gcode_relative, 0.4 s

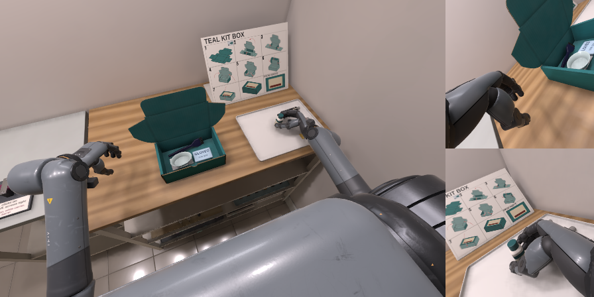R 531 -461 890, 62 61 -49, 70 -72 0, 36, tips 17 20 124, 26 73 125, 6 73 124, -13 40 66. L 522 212 962, 14 -5 -99, -89 43 -15, 40, tips 17 -19 123, 26 -75 125, 6 -75 124, -15 -75 121. Base. Camera 116 -26 1497, 51 -20 -84, -36 -93 0

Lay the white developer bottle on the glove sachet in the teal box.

T1 G91 G1 X0.0 Y0.0 Z0.0 A0.0 B0.0 C0.0 S23.1
T1 M100 (thumb) 0.1 5.4 0.1
T1 M100 (index) -0.6 -6.4 0.0
T1 M100 (middle) 0.0 -6.5 0.0
T2 G91 G1 X0.0 Y0.0 Z0.0 A0.0 B0.0 C0.0 S39.9
